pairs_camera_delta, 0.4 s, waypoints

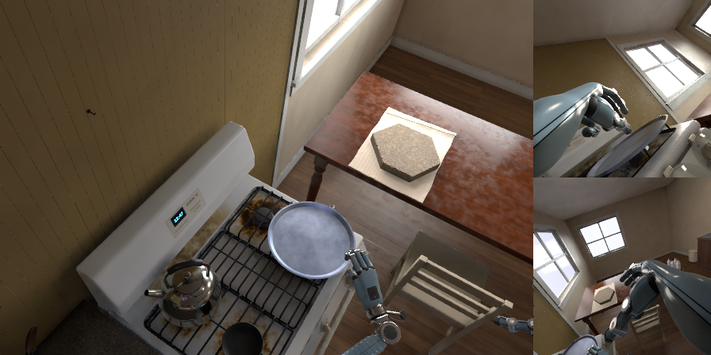R 492 241 773, -53 -21 82, 81 -41 42, 108, tips 16 23 126, 25 155 127, 7 155 127, -11 156 122, -28 156 103. L 304 298 1382, -30 -14 94, 17 97 20, 27, tips 17 -72 128, 25 -116 127, 6 -116 127, -11 -117 122, -18 -55 61. Camera 1351, 8 -62 -78

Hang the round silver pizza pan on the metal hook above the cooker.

R: position x=+0 y=+0 z=+1 | L: position x=-20 y=+34 z=+42 rotation rx=+9.0 ry=-2.6 rz=+2.3 grip=+1 thumb thumb_x=+0 thumb_y=-1 thumb_z=+0 index index_x=+0 index_y=+0 index_z=+0 middle middle_x=+0 middle_y=+0 middle_z=+0 ring ring_x=+0 ring_y=+0 ring_z=+0 little little_x=-2 little_y=-2 little_z=-4
